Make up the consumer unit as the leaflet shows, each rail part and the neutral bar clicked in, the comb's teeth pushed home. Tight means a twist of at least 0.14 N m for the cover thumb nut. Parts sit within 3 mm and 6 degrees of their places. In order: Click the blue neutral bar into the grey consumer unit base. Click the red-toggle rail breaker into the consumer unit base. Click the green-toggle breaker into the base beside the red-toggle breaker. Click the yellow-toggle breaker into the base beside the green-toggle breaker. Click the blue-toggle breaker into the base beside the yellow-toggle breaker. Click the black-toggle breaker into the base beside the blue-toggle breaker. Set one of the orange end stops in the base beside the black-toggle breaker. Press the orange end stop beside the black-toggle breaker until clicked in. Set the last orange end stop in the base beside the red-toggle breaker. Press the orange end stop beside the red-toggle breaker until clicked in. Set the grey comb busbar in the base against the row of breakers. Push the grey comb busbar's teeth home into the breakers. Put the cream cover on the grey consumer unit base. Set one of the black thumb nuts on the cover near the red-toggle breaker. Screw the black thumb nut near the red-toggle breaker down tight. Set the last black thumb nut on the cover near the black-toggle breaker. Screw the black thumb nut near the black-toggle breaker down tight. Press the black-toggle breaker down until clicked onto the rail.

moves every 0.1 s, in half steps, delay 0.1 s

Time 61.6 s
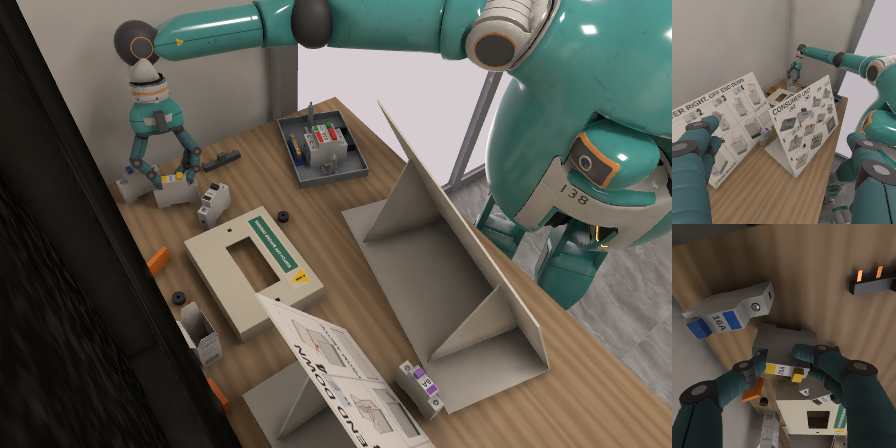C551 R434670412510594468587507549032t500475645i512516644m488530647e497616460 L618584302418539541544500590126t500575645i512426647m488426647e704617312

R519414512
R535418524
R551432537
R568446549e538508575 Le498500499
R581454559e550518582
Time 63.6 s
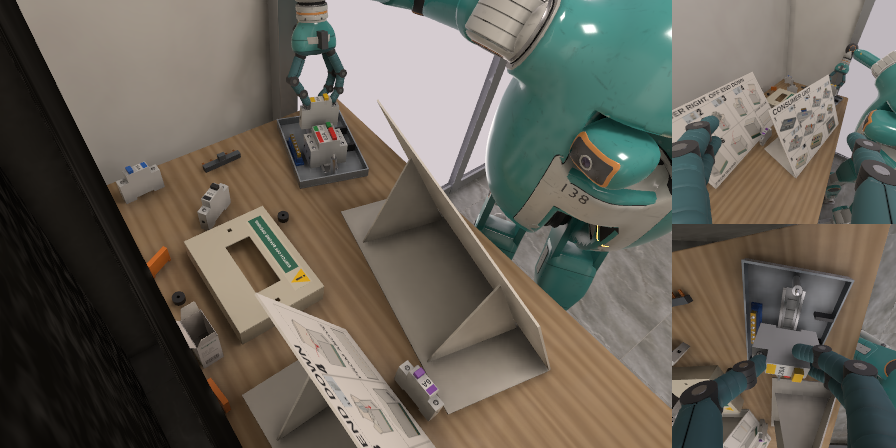C551 R501659460511594467587507549031t500475645i512516644m488530647e557626513 L618584302418539541544500590126t500575645i512426647m488426647e704617312

hold
hold
hold
hold
R501506492501498498500
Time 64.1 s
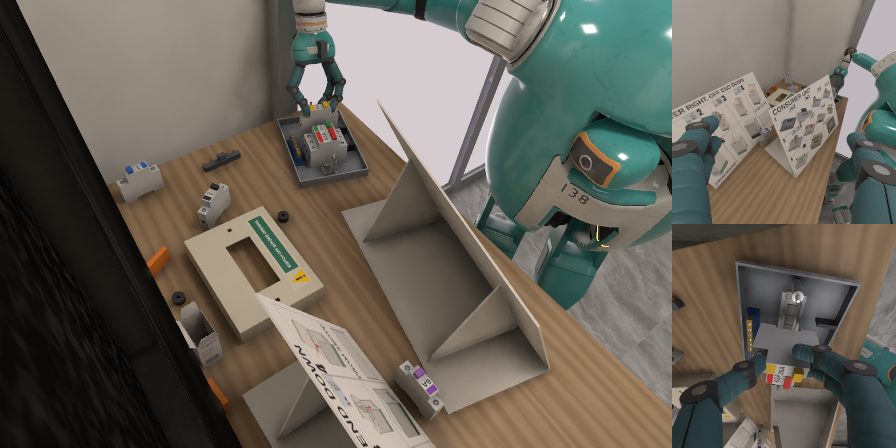C551 R501663460511594467587507549031t500475645i512516644m488530647e558628513 L619584302418539541544500590126t500575645i512426647m488426647e704617312

R503514484502496496500
R502516486
R502516490
R502514494
R502512496
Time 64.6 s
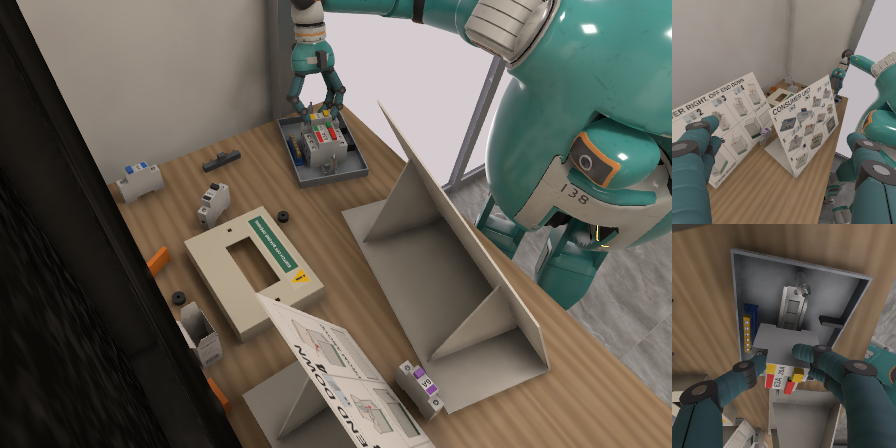C551 R501666457513594468586506551031t500475645i512516644m488530647e557629512 L618584302418539541544500590126t500575645i512426647m488426647e704617312

R501510498e501512494
R500508500
R500512500
R500514500
R500516500
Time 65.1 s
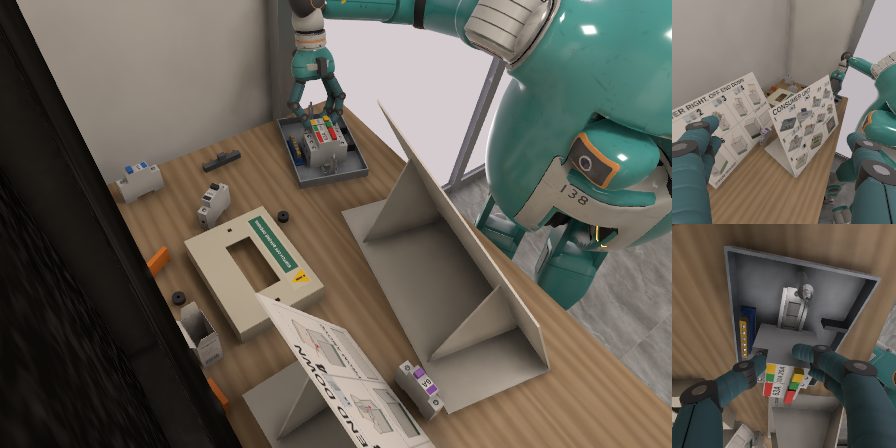C551 R502670457513594468586506551031t500475645i512516644m488530647e557632511 L619584302418539541544500590126t500575645i512426647m488426647e704617312

R499518502
R499520502t500510498i500499500
R500524500
Rt500512497m500486498
R500520500501500498500
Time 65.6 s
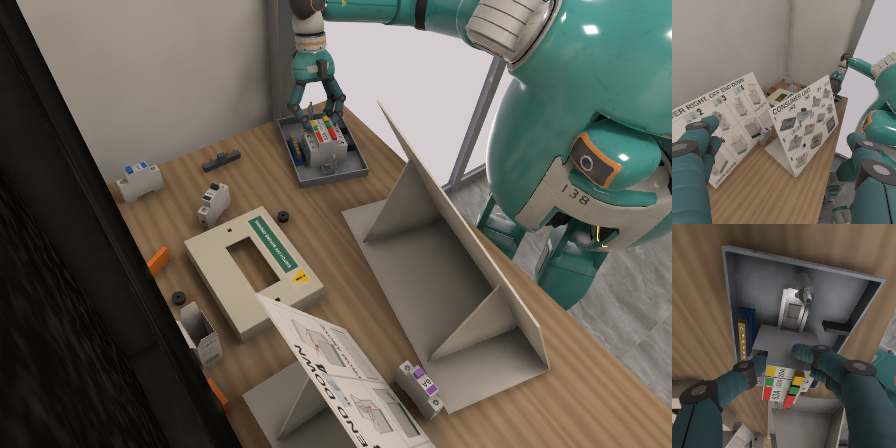C551 R502671457512594468586506551031t500475644i512516644m488531646e558632510 L619584302418539541544500590126t500575645i512426647m488426647e704617312

R500512500
R500504500
R500498500
R500496500
hold
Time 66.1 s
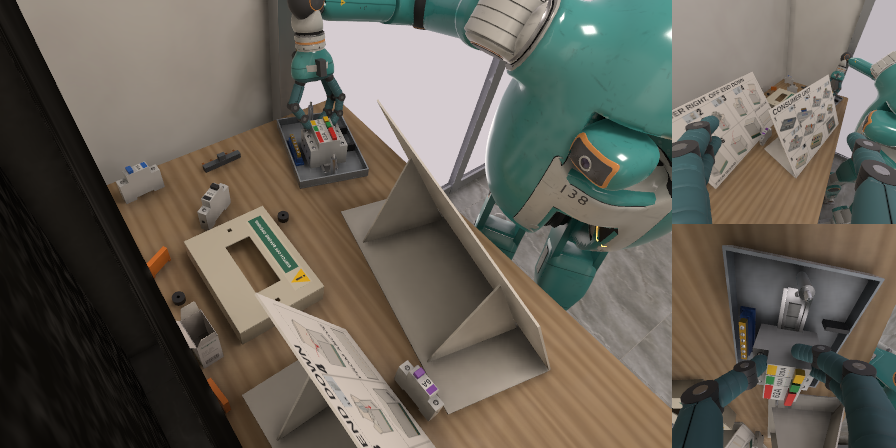C551 R501670456513594468586505551031t500476645i512515644m488532646e557632511 L618584302418539541544500590126t500575645i512426647m488426647e704617312

Rt500510497i500501500
Rt500509497m500486497
Rt500508498i500502501m500486498
Rt500506498m500490498 L500500500
Rt500502500i500500501m500497500
Rt500499500i500500499m500501500
Rt500498500i500501499m500502500
Rt500497500i500503500m500503500
Rt500496500i500505501m500504500
Rt500493500i500513502m500506500
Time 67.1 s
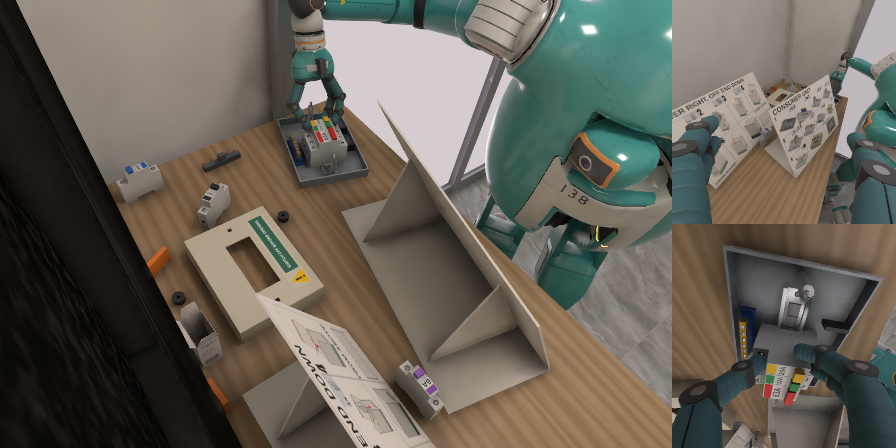C551 R501670457513594468586505551037t500473645i512518644m488534647e557632511 L619584302418539541544500590126t500575645i512426647m488426647e704617312

Ri500513502m500503500
Rt500495500i500511501m500499499
Rm500496499
R499496502i500503500m500496500
R498478504i500502500
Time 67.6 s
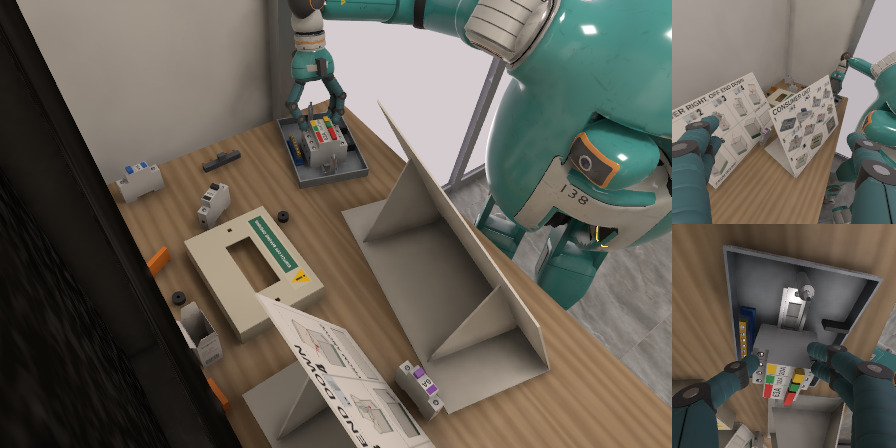C551 R501670457513594468586505551051t500466645i512532646m488535646e557632511 L619584302418539541544500590126t500575645i512426647m488426647e704617312

R498460504
R496446500500498500500
R488444493499498502500t500496500i500505500m500504500
R463468473499494506500
R439494450499490508500
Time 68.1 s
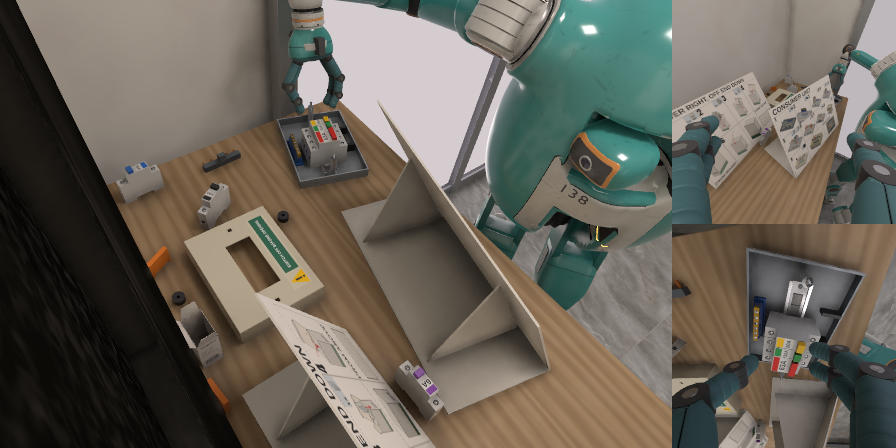C551 R499658456512594468585507552054t500464645i512535646m488535647e554626512 L619584302418539541544500590126t500575645i512426647m488426647e704617312

R420504429500488511500e414482472
R411504418500490515500e407474462
R409502413500490515500
R410500411501492513500
R409496409503494514500
